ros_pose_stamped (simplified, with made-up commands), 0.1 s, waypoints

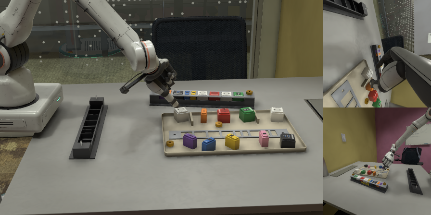R 628 19 103, 55 22 -80, -37 93 1, 30, tips 21 31 177, 22 103 178, 9 62 105, -14 57 93, -30 55 84. Base. Camera 717 -1455 741, -8 91 -41, 100 8 -2
pose: {position: {x: 0.6275, y: 0.0190, z: 0.1033}, orientation: {x: -0.177, y: 0.933, z: 0.061, w: 0.307}}
gripper: {position: 0.0299}
thumb: {thumb_x: 0.0212, thumb_y: 0.0311, thumb_z: 0.1766}
index: {index_x: 0.0217, index_y: 0.1028, index_z: 0.1778}
middle: {middle_x: 0.0087, middle_y: 0.0618, middle_z: 0.1049}
ring: {ring_x: -0.0140, ring_y: 0.0570, ring_z: 0.0932}
little: {little_x: -0.0302, little_y: 0.0555, little_z: 0.0842}
base: {forward: 0.0000, left: 0.0000, turn_left: 0.000}

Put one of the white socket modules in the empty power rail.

pose: {position: {x: 0.6406, y: 0.0328, z: 0.1055}, orientation: {x: -0.185, y: 0.933, z: 0.059, w: 0.303}}
gripper: {position: 0.0318}
thumb: {thumb_x: 0.0211, thumb_y: 0.0299, thumb_z: 0.1771}
index: {index_x: 0.0215, index_y: 0.1035, index_z: 0.1783}
middle: {middle_x: 0.0087, middle_y: 0.0627, middle_z: 0.1057}
ring: {ring_x: -0.0148, ring_y: 0.0570, ring_z: 0.0937}
little: {little_x: -0.0298, little_y: 0.0556, little_z: 0.0843}
